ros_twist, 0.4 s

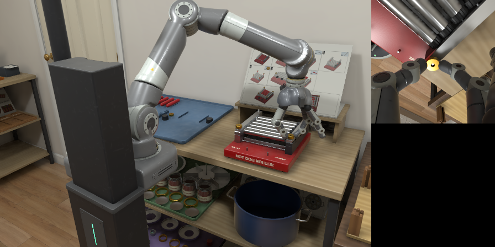R 456 -366 123, 0 0 -100, 69 -73 0, 19, tips 0 -23 175, 30 101 174, 0 19 177, -30 101 174. Base. Camera -592 -725 620, 72 58 -39, 61 -79 -5

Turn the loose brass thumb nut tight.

twist: {linear: {x: -0.002, y: -0.001, z: 0.001}, angular: {x: 0.00, y: 0.00, z: -2.19}}
gripper: {position: 0.004}
thumb: {thumb_x: 0.000, thumb_y: -0.005, thumb_z: 0.003}
index: {index_x: 0.000, index_y: -0.010, index_z: 0.006}
middle: {middle_x: 0.000, middle_y: 0.010, middle_z: 0.003}
ring: {ring_x: 0.000, ring_y: -0.004, ring_z: -0.001}
cmd_vel: {linear: {x: 0.000, y: 0.000}, angular: {z: 0.000}}
